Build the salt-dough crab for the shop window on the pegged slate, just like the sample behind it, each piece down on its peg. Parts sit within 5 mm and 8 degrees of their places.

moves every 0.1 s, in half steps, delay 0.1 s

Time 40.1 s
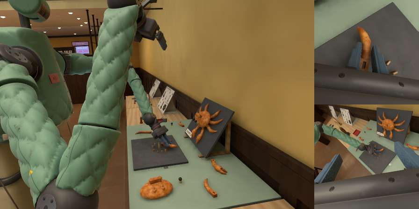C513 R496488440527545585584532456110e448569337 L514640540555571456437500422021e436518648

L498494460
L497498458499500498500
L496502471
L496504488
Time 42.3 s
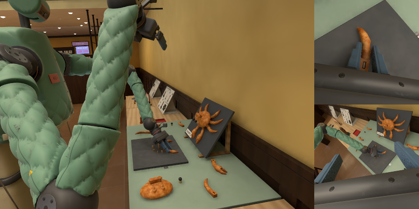C513 R496488440527545585584532456110e448569337 L514645531555571455437500423021e441525643

hold
hold
L498498501500500500506
hold
hold
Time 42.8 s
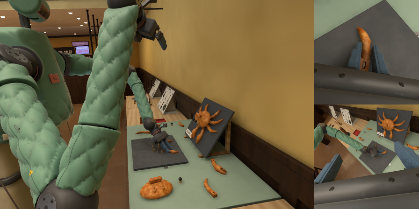C513 R496488440527545585584532456110e448569337 L514646531555571455437500423026e441525643

hold
L498490501
L497478500
L501464492500502500500
L508452474500504500500
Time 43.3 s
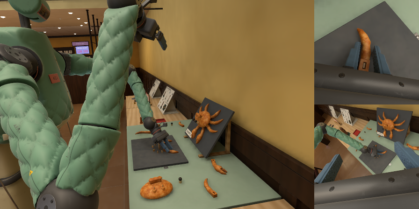C513 R496488440527545585584532456110e448569337 L514644531555571455437500423027e441524643

L521454450500508500500
L531468423500512500500
L538484409500516500500
L538494406500518500500
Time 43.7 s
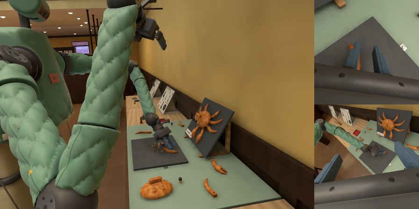C513 R495487440527545585584532456110e448569337 L518635521552570452432500426027e450516636

L538496406500520500500
L539494403500522500500
L537494407500520500500
L537494407500522500500
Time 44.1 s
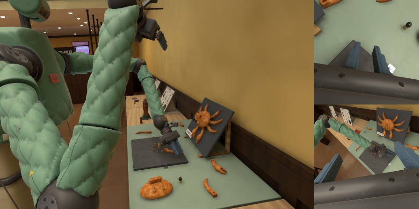C513 R496488440527545585584532456110e448569337 L527635500545571445422500437027e465513619

L536496410500522500500
L540496405500522500500
L538498409500520500500
L538496409499520498500
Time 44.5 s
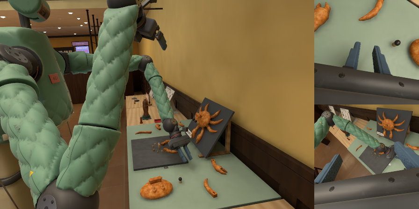C513 R496488440527545585584532456110e448569337 L536635480535571438413500451027e478509597

L538496409499518498500
L538494409500516500500
L535494415500514500500
L527496431500512500500
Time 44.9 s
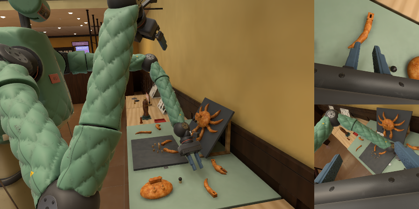C513 R496488440527545585584532456110e449569337 L545635459526570434407500463027e485507575

L518498453
L511494470499504498500
L505496486
hold
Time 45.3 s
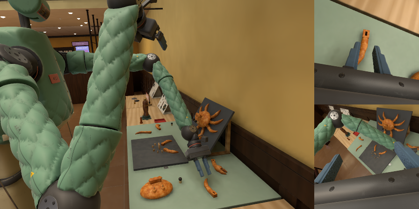C513 R496488440527545585584532456110e449569337 L550635447522570432405500469027e488508563

hold
hold
hold
hold
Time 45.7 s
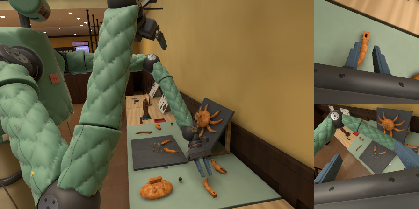C513 R496488440527545585584532456110e449569337 L550635446522570432405500469027e488508562

hold
L498496504
hold
hold
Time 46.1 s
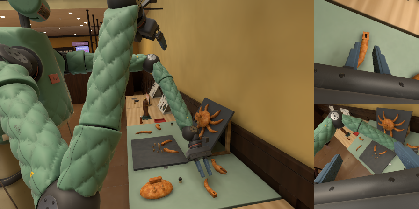C513 R496488440527545585584532456110e449569337 L550635446522570432405500469027e488508562

hold
hold
L500504493
L504514482
